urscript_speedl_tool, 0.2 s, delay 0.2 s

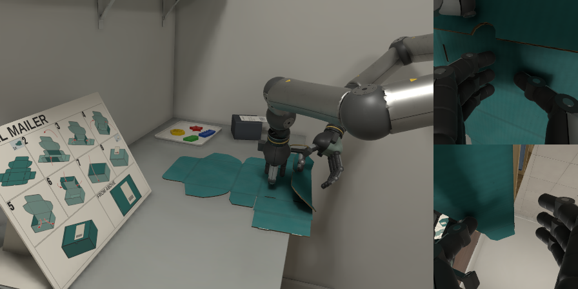R 322 438 1030, -44 68 -58, 90 38 -23, 72, tips 0 -44 144, 23 46 146, 0 46 146, -23 46 146. L 201 450 1029, 8 91 40, -24 40 -88, 22, tips 0 19 142, 23 -21 146, 0 -21 146, -23 -21 146. Base. Camera 1325, 2 33 94, 100 -7 0

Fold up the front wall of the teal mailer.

speedl(in_tool([0.000, 0.000, 0.000, 0.00, 0.00, 0.00]), a=5) # right
rq_move(73) # right
set_thumb([0.000, -0.007, 0.000]) # right
set_index([0.000, 0.000, 0.000]) # right
set_middle([0.000, 0.000, 0.000]) # right
set_ring([0.000, 0.000, 0.000]) # right
speedl(in_tool([0.000, 0.000, 0.000, 0.00, 0.00, 0.00]), a=5) # left
rq_move(135) # left
set_thumb([0.000, 0.000, 0.000]) # left
set_index([0.000, 0.000, 0.000]) # left
set_middle([0.000, 0.000, 0.000]) # left
set_ring([0.000, 0.000, 0.000]) # left
set_base([0.000, 0.000, 0.00])
